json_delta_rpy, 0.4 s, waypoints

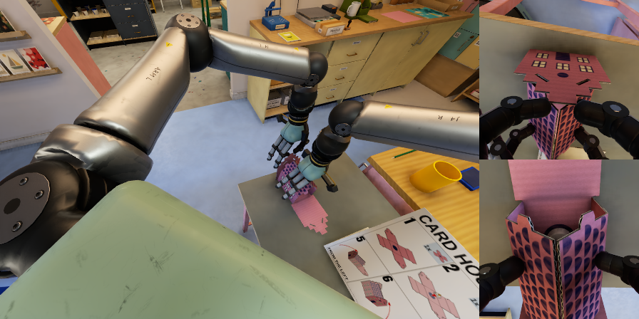R 478 -41 93, 0 0 -100, -80 60 0, 58, tips 0 -38 136, 23 103 129, 0 37 137, -23 100 132. L 542 43 136, -14 -15 -98, 80 -60 -2, 17, tips 0 21 129, 23 -79 145, 0 -14 131, -23 -79 145. Base. Camera 119 34 653, 49 27 -83, 48 -88 0

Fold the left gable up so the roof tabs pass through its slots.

{"right": {"position": {"x": 0.7, "y": -1.1, "z": -0.8}, "grip": 0.44, "thumb": {"thumb_x": 0.0, "thumb_y": -0.3, "thumb_z": 0.4}, "index": {"index_x": 0.0, "index_y": 0.4, "index_z": -0.7}, "middle": {"middle_x": 0.0, "middle_y": -1.4, "middle_z": 0.5}, "ring": {"ring_x": 0.0, "ring_y": 3.8, "ring_z": -3.8}}, "left": {"position": {"x": 0.1, "y": -0.3, "z": -0.4}, "grip": 0.02, "thumb": {"thumb_x": 0.0, "thumb_y": -3.1, "thumb_z": -1.7}, "index": {"index_x": 0.0, "index_y": 0.4, "index_z": 0.2}, "middle": {"middle_x": 0.0, "middle_y": 7.0, "middle_z": -3.2}, "ring": {"ring_x": 0.0, "ring_y": 0.4, "ring_z": 0.2}}, "base": {"forward": -0.1, "left": 0.0, "turn_left": 0.0}}
